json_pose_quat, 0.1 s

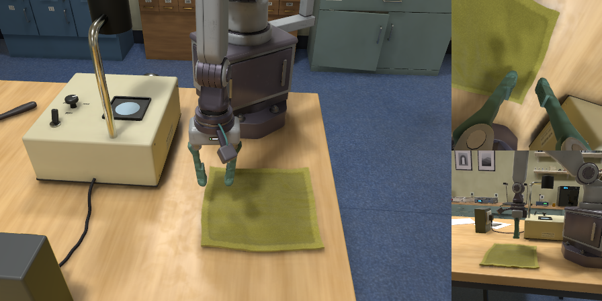R 246 -228 71, 1 -1 -100, -51 -86 0, 33. Camera 745 -511 578, -67 41 -61, 52 85 0
{"arm": {"position": [0.246, -0.228, 0.071], "rotation": [0.002, 0.964, -0.266, 0.008], "gripper": 0.033}}

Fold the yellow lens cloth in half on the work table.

{"arm": {"position": [0.243, -0.244, 0.063], "rotation": [0.001, 0.957, -0.291, 0.004]}}
